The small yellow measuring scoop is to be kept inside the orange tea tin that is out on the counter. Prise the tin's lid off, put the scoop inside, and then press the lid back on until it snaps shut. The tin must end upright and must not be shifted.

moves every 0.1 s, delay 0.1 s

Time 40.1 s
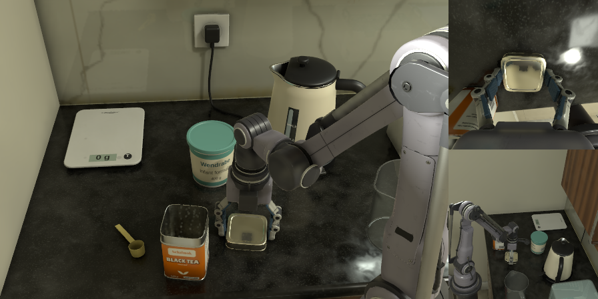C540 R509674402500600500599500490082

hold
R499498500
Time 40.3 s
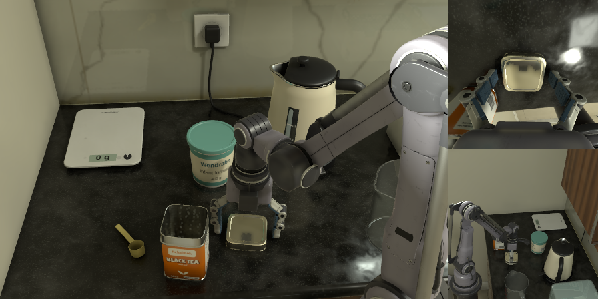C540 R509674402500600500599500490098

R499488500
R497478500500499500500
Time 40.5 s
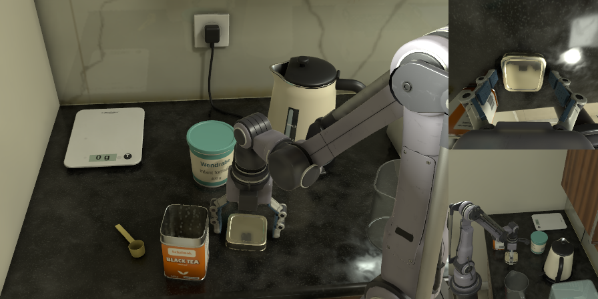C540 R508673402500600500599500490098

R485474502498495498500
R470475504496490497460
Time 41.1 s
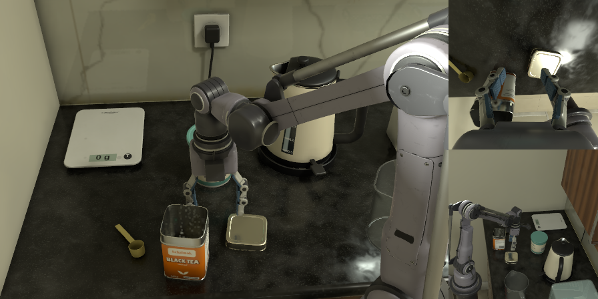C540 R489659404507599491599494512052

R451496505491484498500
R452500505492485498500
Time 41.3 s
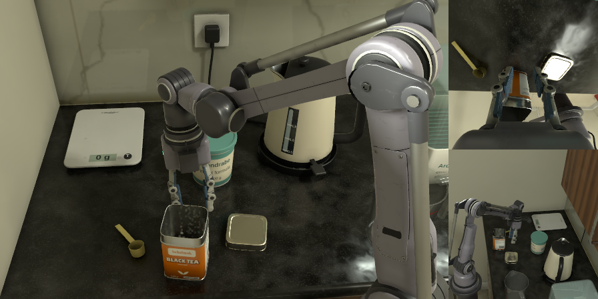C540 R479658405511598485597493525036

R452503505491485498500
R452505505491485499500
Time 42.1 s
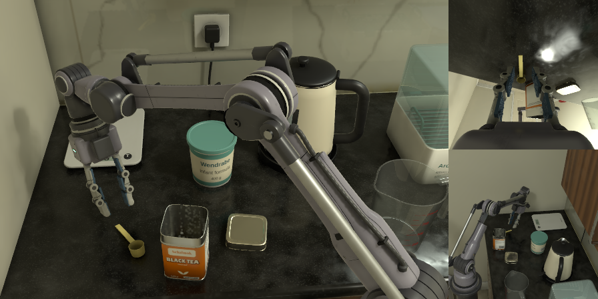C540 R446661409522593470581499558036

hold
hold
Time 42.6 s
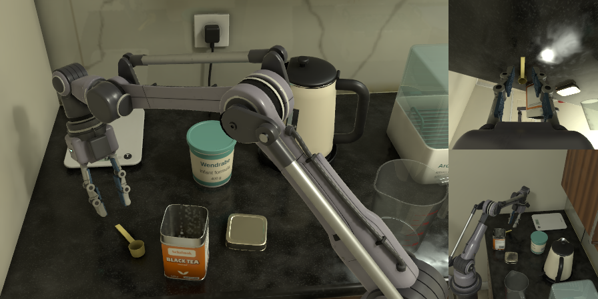C540 R445661409522593469581500559036

R505521490
R505520492
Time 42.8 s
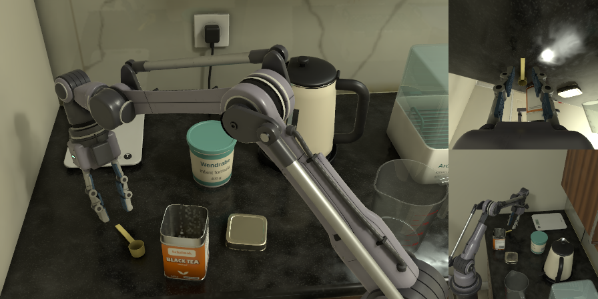C540 R446665407522593469580500559036

R504515494
R502509496
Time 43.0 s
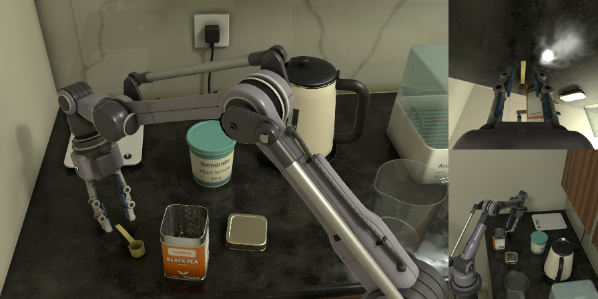C540 R447670405522593470580500560036

hold
R500501500
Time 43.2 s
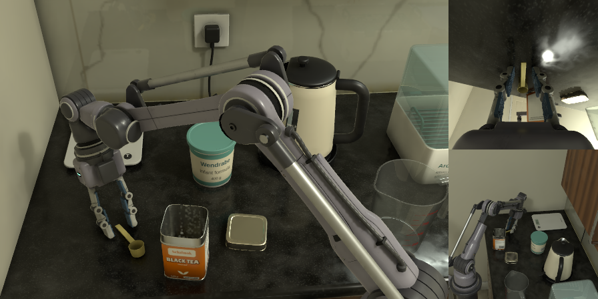C540 R448671405522593470580500560036

R500501500
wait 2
R500501500500500500490
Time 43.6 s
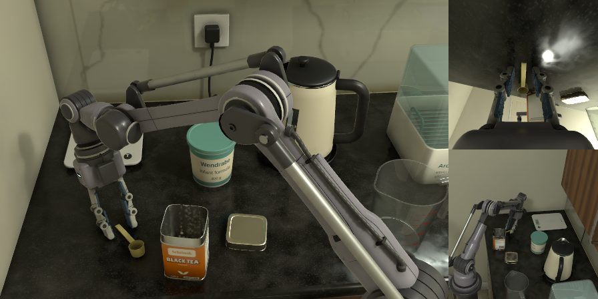C540 R448671405522593470580500560036

R500501500500500500490
R500501500500500500490
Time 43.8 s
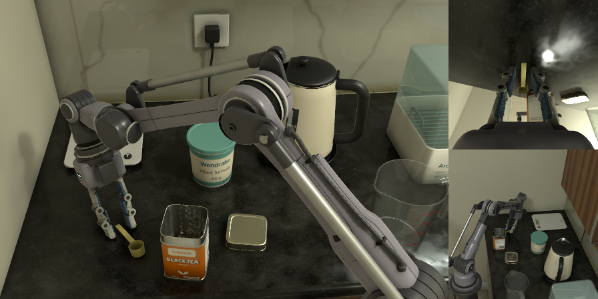C540 R448671405522593470580500560027

R500501500500500500490
R500501500500500500490
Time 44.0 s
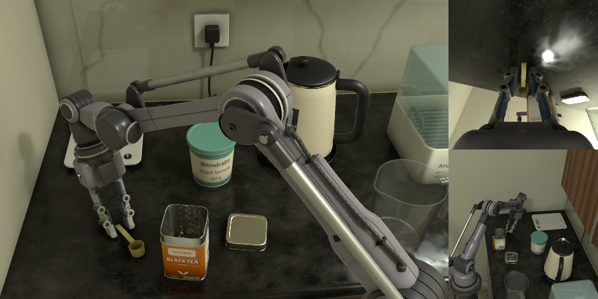C540 R448671405522593469580500560018

R500501500500500500492
R500501500500500500492
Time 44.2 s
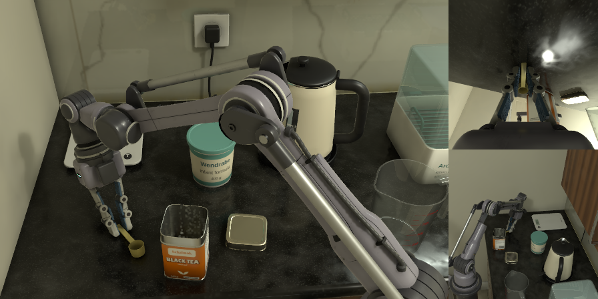C540 R448672405522593469580500560010

hold
hold
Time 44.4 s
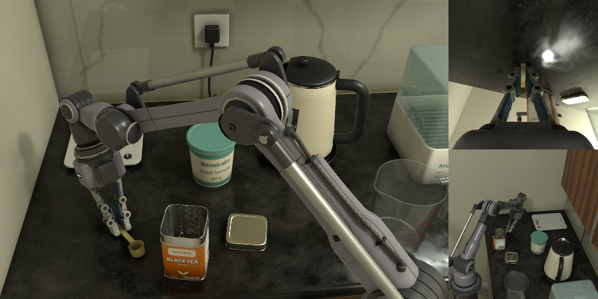C540 R448672405522593469580500560010

hold
R500494500
R500482500501500500500
R502470499503501500500
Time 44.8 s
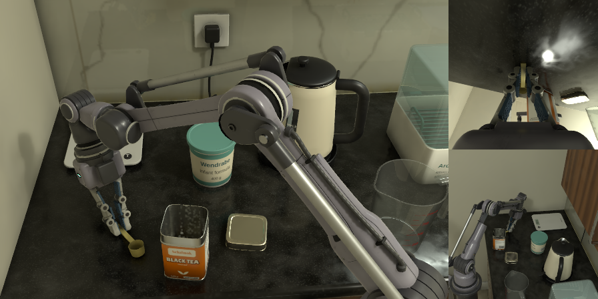C540 R448671405522593469580500560010

R506461497506503500500
R510455495510505500500
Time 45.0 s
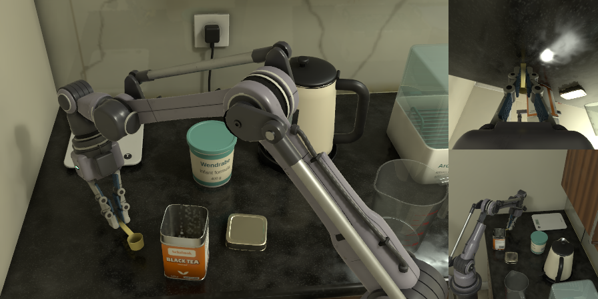C540 R448662404522594472581498559010

R513451493514507500500
R516450492517508500500
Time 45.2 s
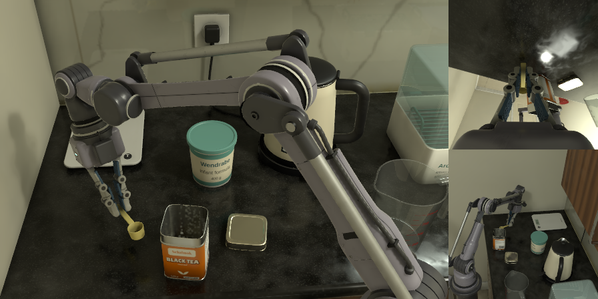C540 R451652403521596479584493555010

R519452490520510501500
R522458489522512503500
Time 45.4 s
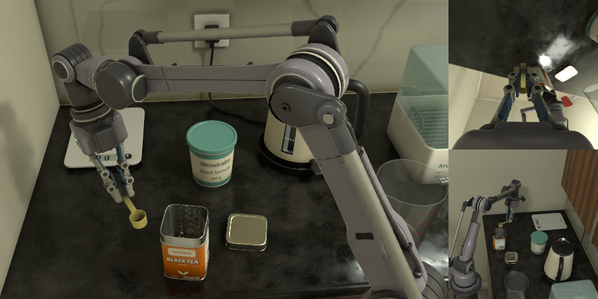C540 R454641401520598491587486548010

R524467488524513504500
R525476487526513505500
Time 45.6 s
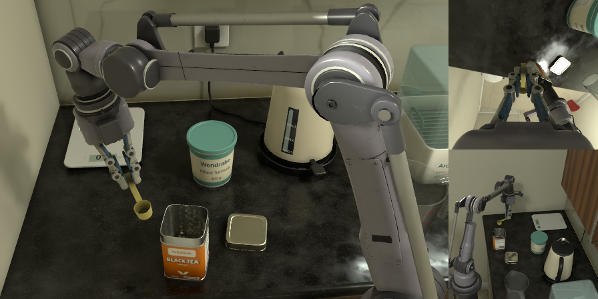C540 R458634399518598503590482539010

R525483487526513507500
R526488486526513508500
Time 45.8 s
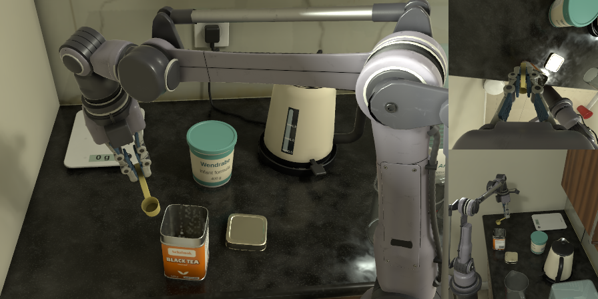C540 R465628395515596525595479523010

R526491486525513509500
R525491487524512511500
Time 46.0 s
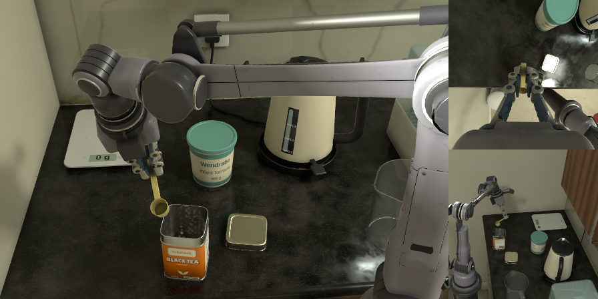C540 R470625392513590542598482510010

R524492488523511512500
R520493489520510510500
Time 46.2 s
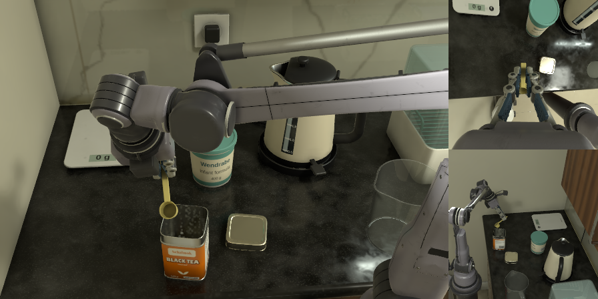C540 R476623389509582557599490499010

R515493492514507507500
R509495496508504504500
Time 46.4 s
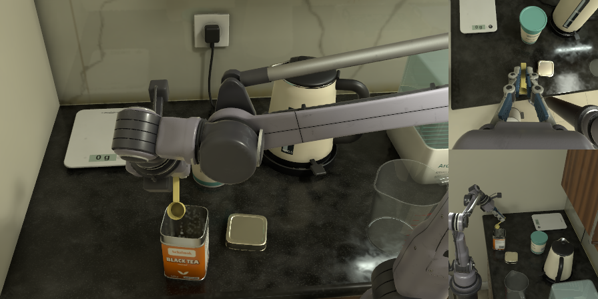C540 R480622387508574567600497491010

hold
hold
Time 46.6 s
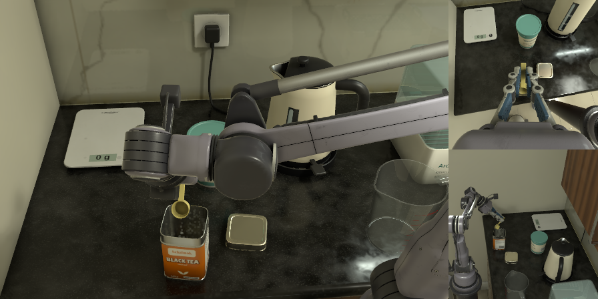C540 R481621386508571570599500489010

hold
hold
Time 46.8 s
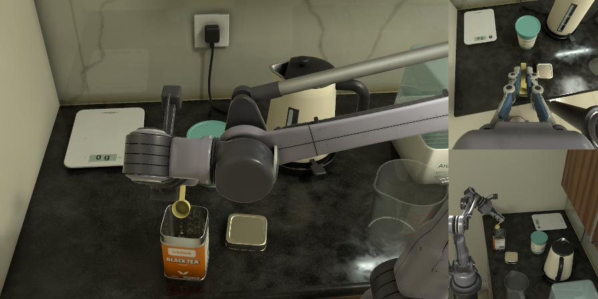C540 R481621386508571570599500489010

hold
R500511500
R500524500
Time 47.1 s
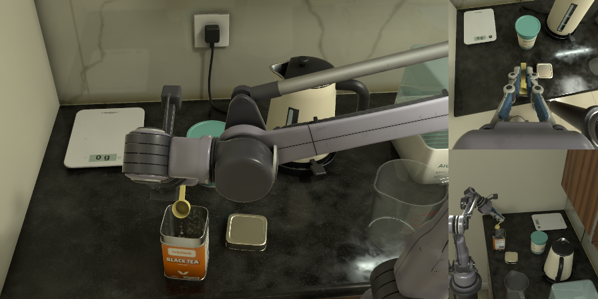C540 R481621386508571570599500489010

R500534500
R500540499
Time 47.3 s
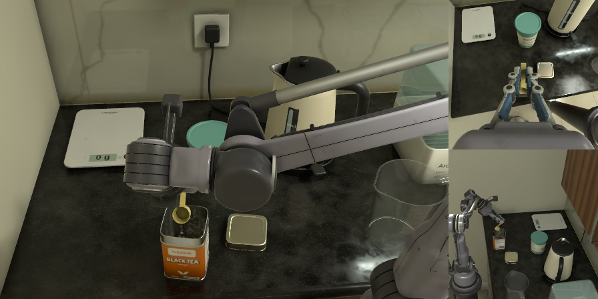C540 R481626387508571570599500489010

R501542499
R501540499
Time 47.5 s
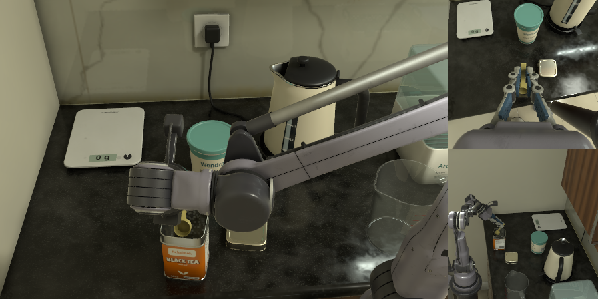C540 R481635386508570571599500489010

R500532500
R500523500
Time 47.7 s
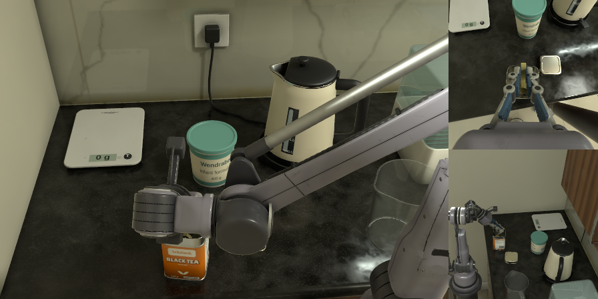C540 R481644386508570571599500489010

R500516500
R500511500
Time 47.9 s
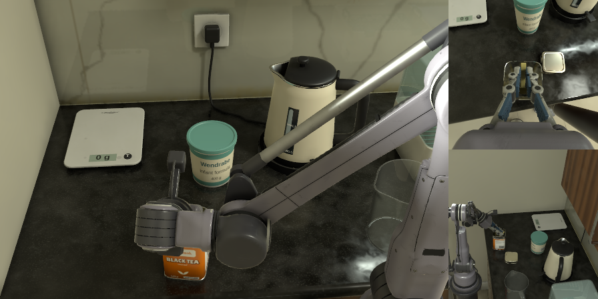C540 R481649386508570571599500489010

R500506500
hold
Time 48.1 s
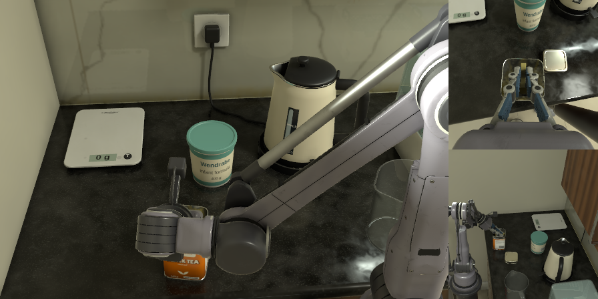C540 R481652386508571570599500489010

hold
hold
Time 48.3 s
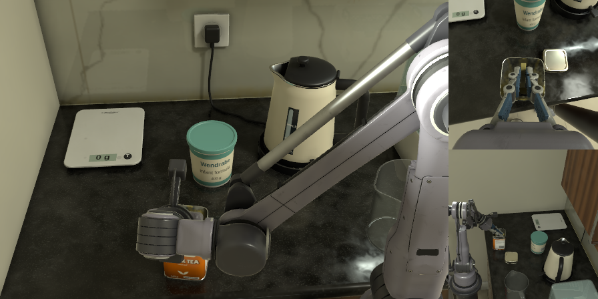C540 R481652386508571570599500489010

R500500500500500500510
R500500500500500500506
hold
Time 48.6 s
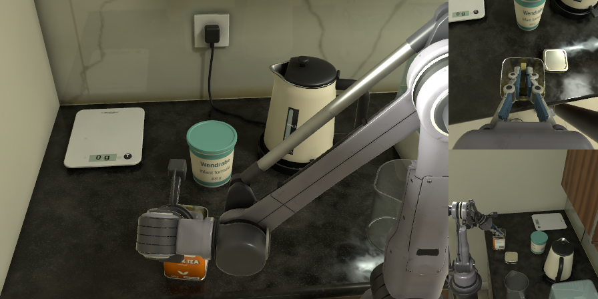C540 R481652386508571570599500489012

hold
R500494500
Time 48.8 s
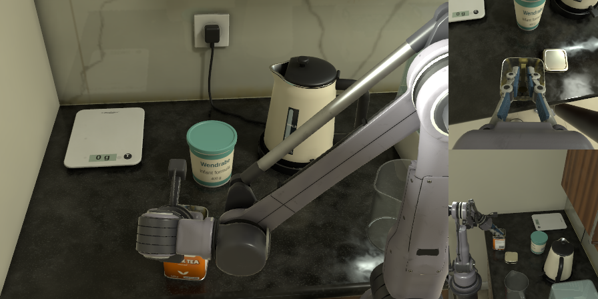C540 R481652386508571570599500489016

R500482500
R501469500
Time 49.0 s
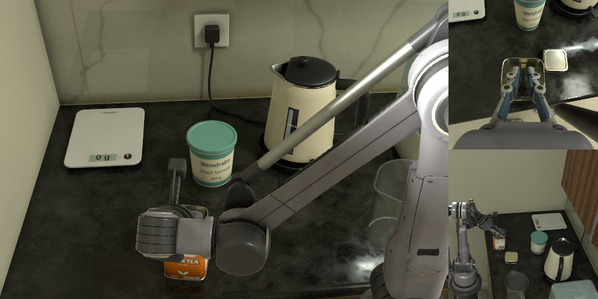C540 R481651386508571570599500489016

R503458502
R513459509498500500500
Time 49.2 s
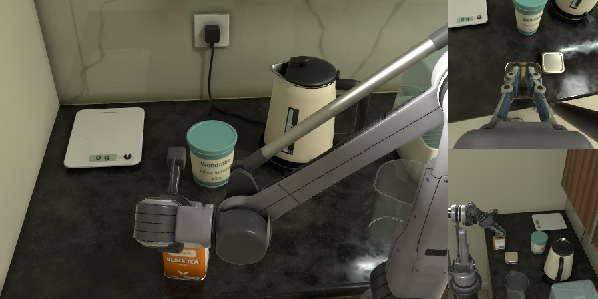C540 R481645386508571570599500489016

R528469519495500501500
R536490525489500501540
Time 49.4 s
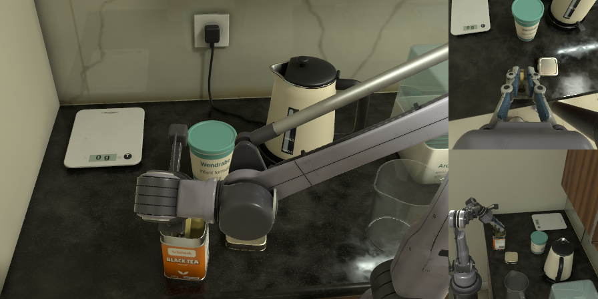C540 R485634389508573568599500489016

R537514523481500501540
R531532518475500502540
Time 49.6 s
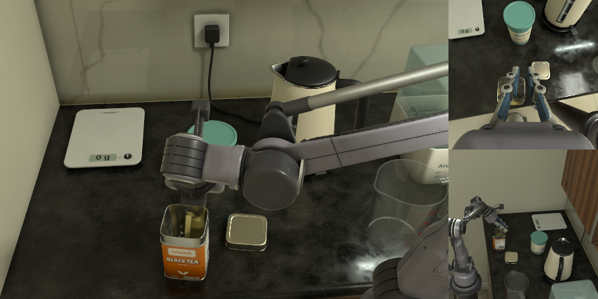C540 R494633394507580560599499489029

R525543514472500503540
R520545511472500503540
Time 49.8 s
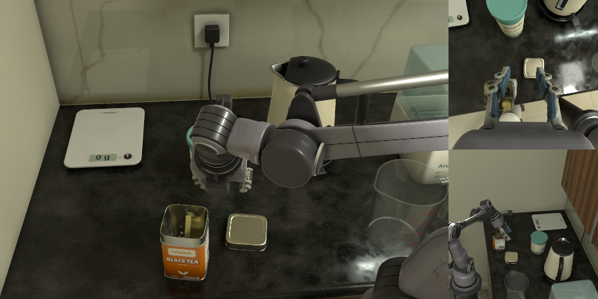C540 R499639397506588547599499489059

R519544509473500503528
R516537508477500502500
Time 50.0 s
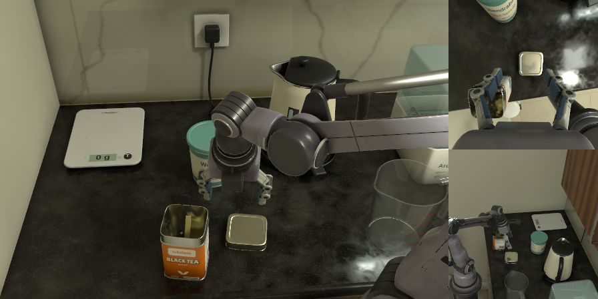C540 R504652400502598522599500489099

R511526506483500501500
R507515503490500500500
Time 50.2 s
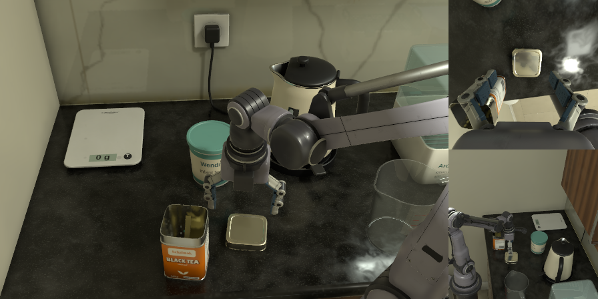C540 R507659402500600506599500489100

R503506501496500500500
hold
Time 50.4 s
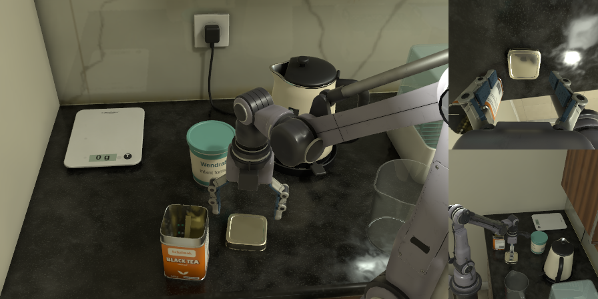C540 R509662402500600501599500489100

hold
hold
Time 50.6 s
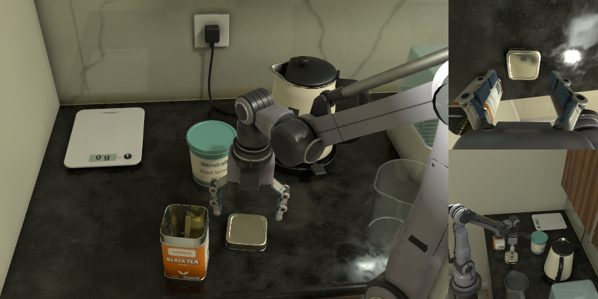C540 R509662402500600500599500489100

hold
R500507500
R500514499
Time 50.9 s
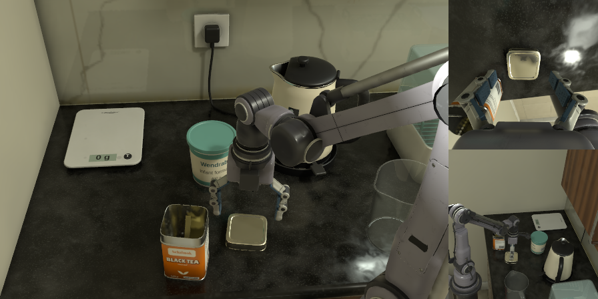C540 R509663402500600500599500489100

R500519499
R500520500
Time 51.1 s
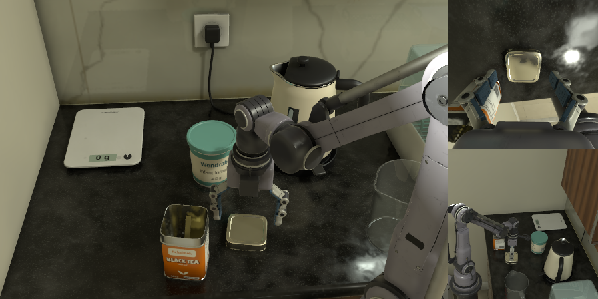C540 R509666402500600500599500489100

R500517500
R500512500
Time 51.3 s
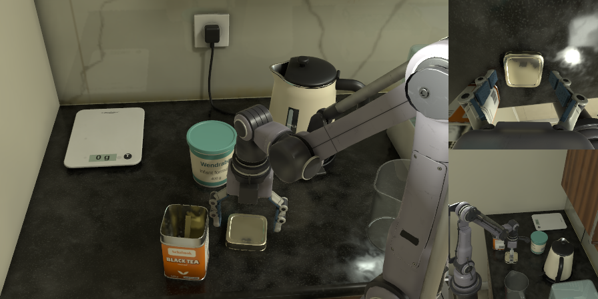C540 R509671402500600500599500489100

R500506500
hold
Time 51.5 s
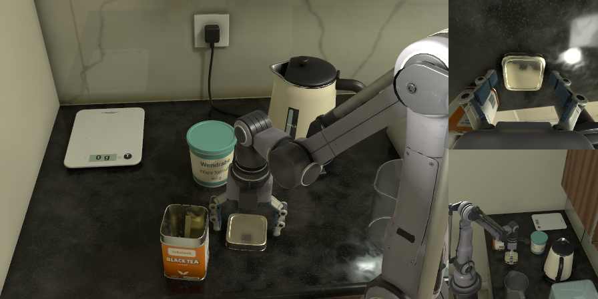C540 R509673402500600500599500489100

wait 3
R500500500500499500460
R500500500500499500460
